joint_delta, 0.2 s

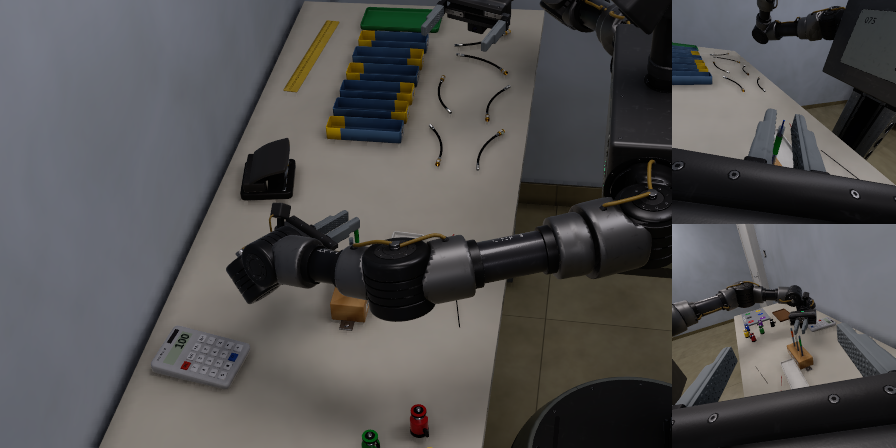R joints 46 61 -6 140 -44 14 -76, 413 -182 325, 33 94 -7, 94 -33 3, 110. L joints 91 29 -108 58 -38 96 -143, 558 149 147, -57 -82 -9, -82 57 0, 18. Torso joints 648. Camera 172 1575 1396, 21 -73 -65, -97 -21 -8

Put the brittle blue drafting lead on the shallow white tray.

R501500500500500500500500 L493505519521490477500497
